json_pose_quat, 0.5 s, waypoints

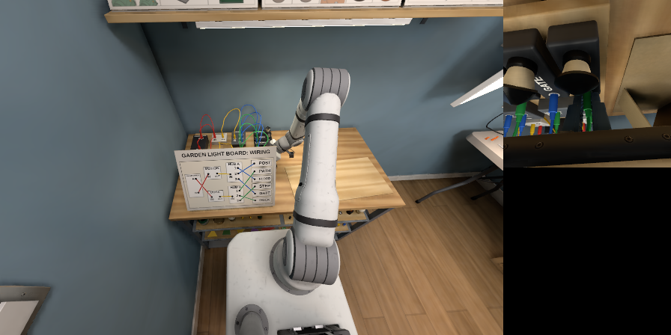R 574 54 62, 6 68 -73, -100 8 -1, 11. Base. Camera -3 145 772, 59 -4 -80, -7 -100 0
{"arm": {"position": [0.574, 0.054, 0.062], "rotation": [0.275, -0.633, 0.681, 0.246], "gripper": 0.011}, "base": [0.000, 0.000, 0.000]}

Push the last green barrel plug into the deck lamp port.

{"arm": {"position": [0.574, 0.054, 0.061], "rotation": [0.275, -0.633, 0.681, 0.245], "gripper": 0.026}}
